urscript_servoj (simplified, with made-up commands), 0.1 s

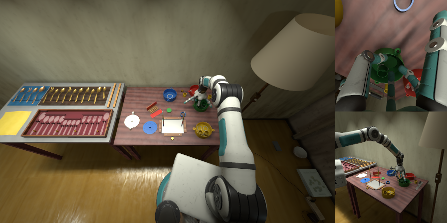R joints -14 72 58 0 49 6, 722 171 87, 0 0 -100, 99 14 0, 39, tips 0 -28 146, 112 -37 130, 16 22 146, -16 22 146, -112 -36 129. Torso joints 775. Base. Camera 11 210 968, 51 17 -84, 32 -95 0
servoj([-0.2516, 1.2589, 1.0199, 0.0038, 0.8572, 0.1071])
rq_move(193)
set_thumb([0.000, -0.028, 0.146])
set_index([0.112, -0.037, 0.130])
set_middle([0.016, 0.022, 0.146])
set_ring([-0.016, 0.022, 0.146])
set_little([-0.112, -0.036, 0.129])
set_torso([0.775])
set_base([0.000, 0.000, 0.0000])

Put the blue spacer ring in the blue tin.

servoj([-0.3079, 1.1970, 1.1591, 0.0034, 0.7829, 0.1527])
rq_move(161)
set_thumb([0.000, -0.038, 0.146])
set_index([0.113, -0.037, 0.129])
set_middle([0.022, 0.031, 0.146])
set_ring([-0.022, 0.030, 0.146])
set_little([-0.113, -0.036, 0.129])
